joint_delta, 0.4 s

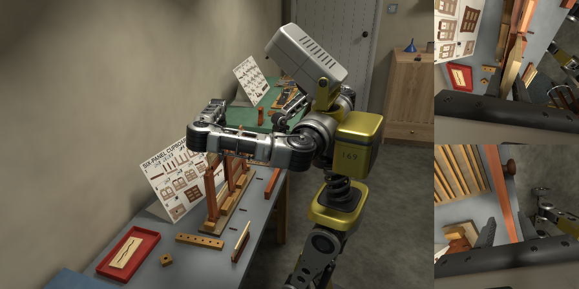R joints 89 63 -122 118 -107 61 -43, 345 -274 99, 0 0 -100, -98 -20 0, 43. L joints 101 27 -98 97 97 -97 -9, 432 118 289, -4 20 -98, -98 -20 -1, 21. Torso joints 470. Base. Camera -253 991 947, 54 -69 -48, -81 -57 -9

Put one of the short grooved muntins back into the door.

L484492490496486508504479 B500500500
